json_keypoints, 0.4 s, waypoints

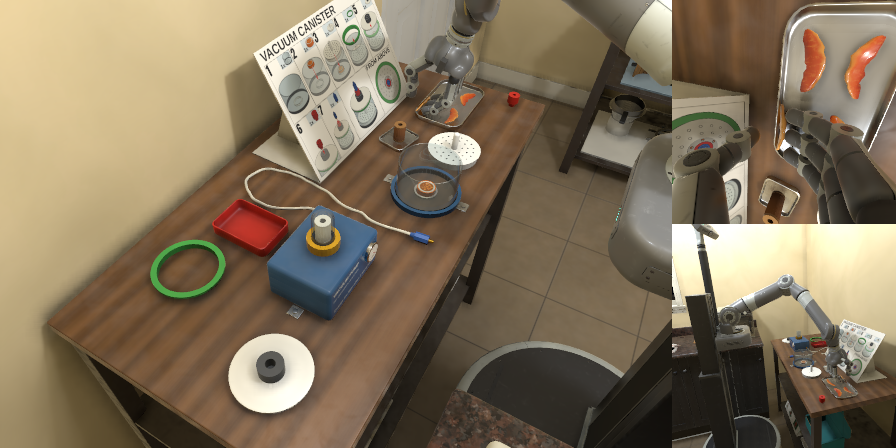R 625 -331 34, 27 1 -96, -96 -3 -27, 32, tips 0 -45 176, 30 11 178, 0 11 178, -30 11 178. Base. Camera 246 751 776, 35 -59 -73, -86 -51 0
{"arm": {"points": [593.1, -332.6, 150.0, 650.6, -330.2, 41.5, 600.2, -331.9, 27.3], "thumb": [0.0, -44.7, 175.9], "index": [30.3, 10.9, 178.1], "middle": [0.0, 11.0, 178.4], "ring": [-30.3, 10.5, 178.0]}, "base": [0.0, 0.0, 0.000]}

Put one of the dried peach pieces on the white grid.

{"arm": {"points": [596.1, -332.0, 148.6, 650.4, -330.2, 38.5, 600.1, -332.1, 25.9], "thumb": [0.0, -44.3, 175.9], "index": [30.3, 10.3, 177.7], "middle": [0.0, 10.9, 178.5], "ring": [-30.3, 10.2, 177.8]}}
